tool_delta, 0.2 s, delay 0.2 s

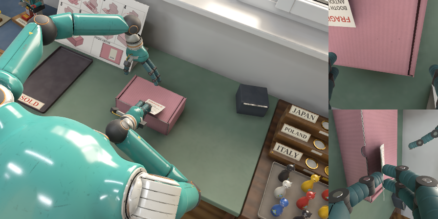R 41 965 783, 36 51 78, 22 -86 45, 0, tips 0 -8 145, 12 7 146, -12 6 146. L 22 972 965, 23 97 -8, -85 24 48, 126, tips 0 75 145, 12 -73 147, -12 -73 147. Base. Camera 1861, 9 77 63, 99 -11 0

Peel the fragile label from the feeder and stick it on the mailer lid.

R500499500500500500500t500507497i500493498m500494497 L500500500500500500500t500501500i500499500m500499500 B500500500
